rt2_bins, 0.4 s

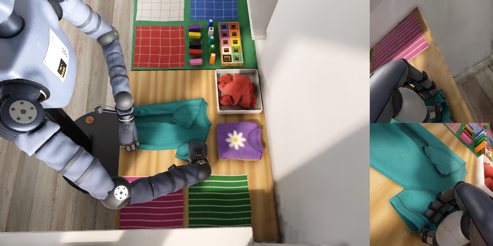R 540 -200 776, -1 3 -100, -3 100 3, 18, tips 15 29 124, 21 62 125, 4 62 125, -13 60 122, -28 62 109. L 264 -138 776, 0 -2 -100, -4 100 -2, 11, tips 15 -32 125, 21 -58 126, 4 -59 125, -12 -62 121, -27 -60 109. Base. Camera 488 -534 1985, 2 37 -93, 100 -3 1

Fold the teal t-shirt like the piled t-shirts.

0 127 133 128 128 128 128 243 128 132 128 128 124 128 128 124 128 128 122 128 128 123 128 128 131 127 128 128 128 255 128 123 128 128 134 128 128 134 128 128 132 128 128 134 128 128 128 128
